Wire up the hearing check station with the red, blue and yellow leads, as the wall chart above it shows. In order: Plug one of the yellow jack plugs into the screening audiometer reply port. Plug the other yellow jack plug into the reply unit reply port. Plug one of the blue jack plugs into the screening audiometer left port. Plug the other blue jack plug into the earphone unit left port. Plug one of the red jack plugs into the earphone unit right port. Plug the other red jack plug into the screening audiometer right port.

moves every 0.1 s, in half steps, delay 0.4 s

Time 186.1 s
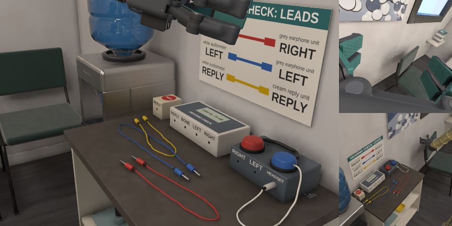C522 R526510360593526475474499403112e394405353

hold
R497504510510500501500
R491510529524502504496
R487516550543506508500
R481522568558510512500e507492471
R480526578566512516500e502496484
R478530581568514515495e505498491
R478530583568518517500e519498486
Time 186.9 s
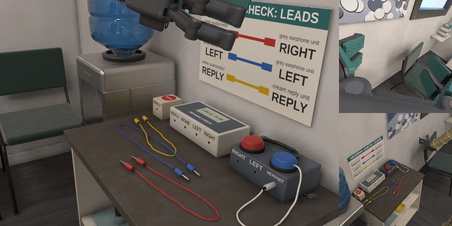C522 R525512366592533478472516405108e395404349

R478532583566522519500
R480532582564524520500
R478534583564526520495
R476534583562528522500e553502485
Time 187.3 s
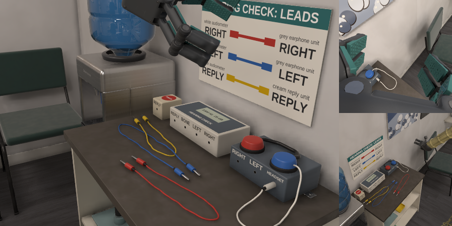C522 R520518383586550488458555428103e397403347

R476534583561530524500e555506490
R478536583559534524500e554508499
R478538583557536526495e549512509
R478538585555536529500e548514515
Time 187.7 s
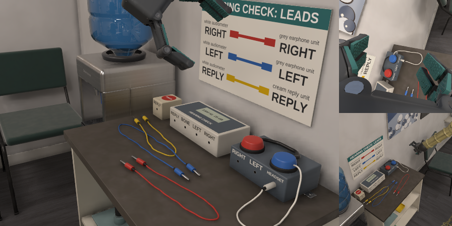C522 R516526401576565499438573470098e406404345

R476538585553538529500e546516521
R478540583551540529500e549518525
R478542583549542531495e549520529
R478542583548544533500e549524529
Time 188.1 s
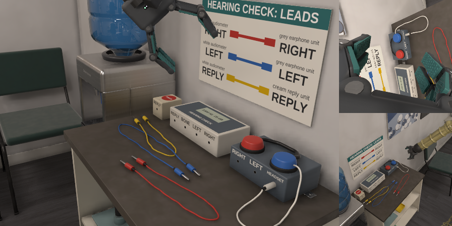C522 R511534419565576510424562518093e416406347

R476542585546544536500
R476542585542544536500
R478544583540546538495
R476546583538546540500
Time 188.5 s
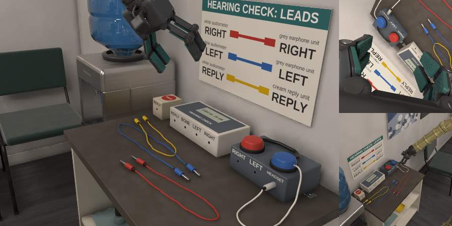C522 R506543437552583520427531561088e426410354

R478546583536546541500
R478546583534546543500
R478548583533548545495
R478548583529546547500
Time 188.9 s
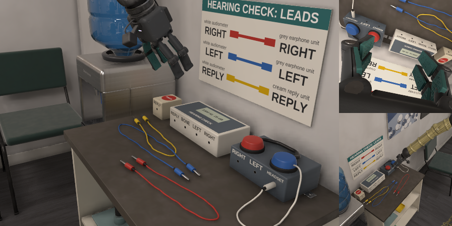C522 R501552455538588530451491586083e437417361

R478548583527546548500e585562522
R478548583523546550500e584568520
R478550583521544552495e585576522
R478552581520544554500e586584519
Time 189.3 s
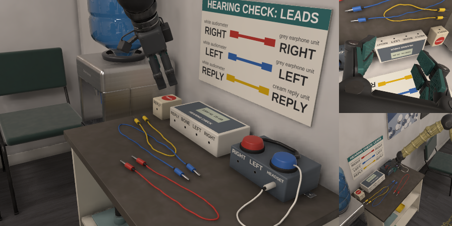C522 R497562473522589540491461592078e451427368

R478552581518544555500e586592517
R480552580514542557500e582600518
R480552580512540559495e580608518
R480552578510538559500e574614519
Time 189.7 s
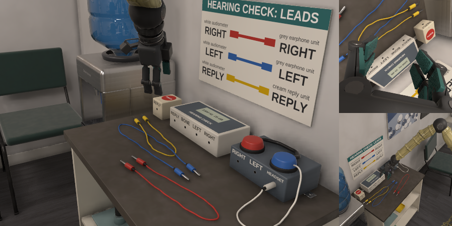C522 R492573491504587549538453580073e467443373

R480554576506536560500e566622521
R483548568503530554500e554614521
R485538554502524544500e538592516
R491522533503516528500e525560508
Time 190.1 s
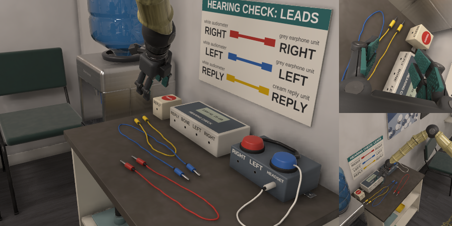C522 R487584508485580558577472558068e482464378

R495510513503506512500e514530501
R498500502502500504500
hold
R498502498500500500460
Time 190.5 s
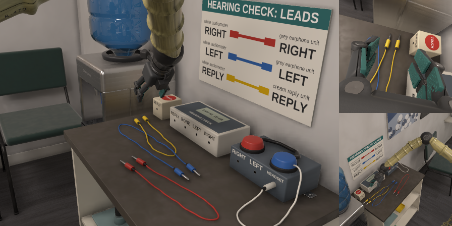C522 R484592520472573562591499542068e490483383

R499512506
R496524519
R495544533
R494558545
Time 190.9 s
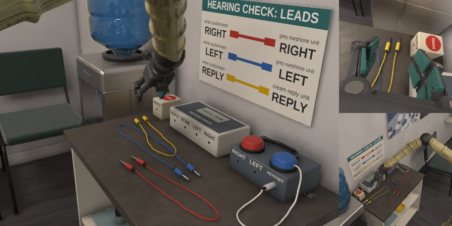C522 R484592520471572563591500542067e491484383

R493570551
R491570555
R489568553
R487562550
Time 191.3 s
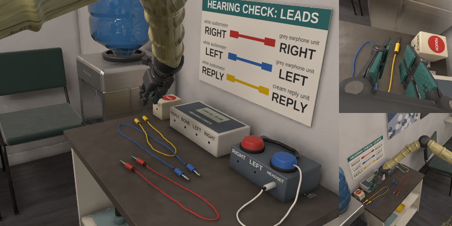C522 R483601527471572563591500542028e489492389

R488550539
R489534529
R492518517
R497506506
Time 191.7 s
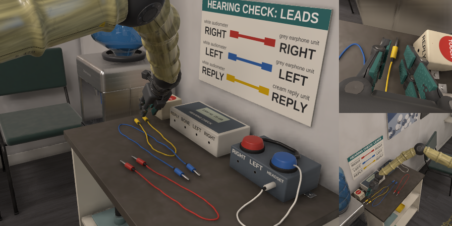C522 R481615538470572563591501542028e484507401

hold
hold
R500500500500500500472
hold
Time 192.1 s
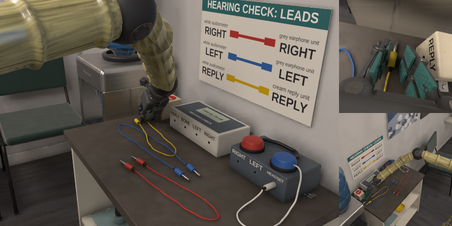C522 R479620542471572563591500542028e482512405

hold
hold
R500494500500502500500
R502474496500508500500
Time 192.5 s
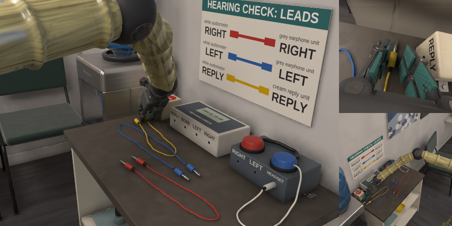C522 R479620542471572563591500542013e482513405

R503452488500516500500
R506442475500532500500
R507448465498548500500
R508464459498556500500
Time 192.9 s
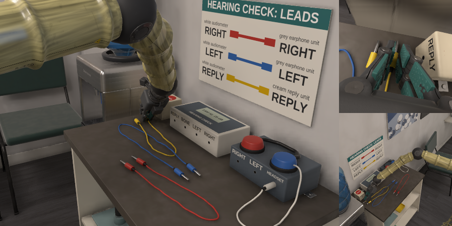C522 R479619542472572564592500540012e482510404

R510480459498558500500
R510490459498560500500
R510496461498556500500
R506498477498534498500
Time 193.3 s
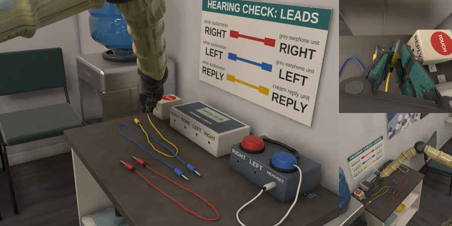C522 R481608535493572569600501509012e477489402

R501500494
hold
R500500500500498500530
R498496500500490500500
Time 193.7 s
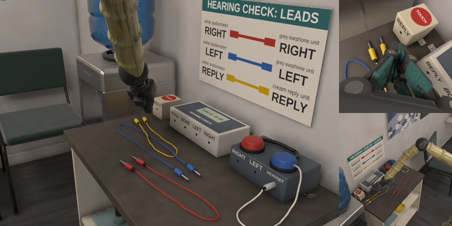C522 R484606527518572567596501474000e463475407

R500496498500478500534
R502498498500464500500
R502496498500454500504
R502494498500448500500
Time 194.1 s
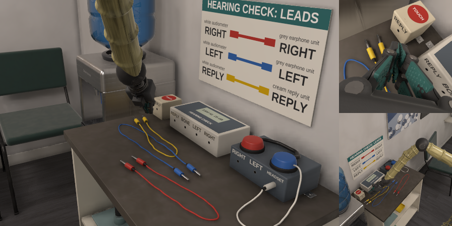C522 R484606527517572567597500476021e464475406

R500494498502448500500
R502500496502456500500
R504506496502468500500
R500504498500482500500
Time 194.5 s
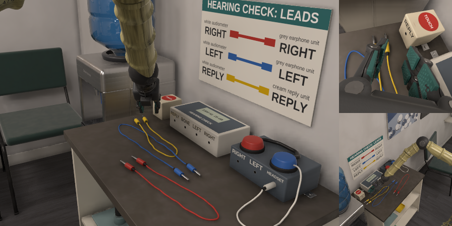C522 R483605527496573569600500506039e479483397

R500502498500492500503
R498498502
hold
hold
